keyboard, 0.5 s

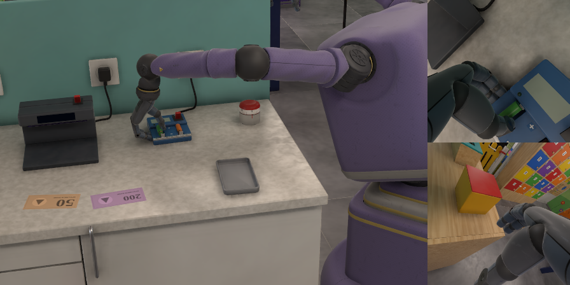R 199 652 2204, 0 100 0, -82 0 57, 83, tips 17 -11 104, 26 92 107, 7 92 107. L -196 889 1807, 48 87 10, 85 -49 18, 31, tips 16 -14 106, 26 -60 107, 7 -60 107. Camera 915, -1 46 89, 100 3 0

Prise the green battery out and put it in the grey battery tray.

L> d1 f2 s1 x14
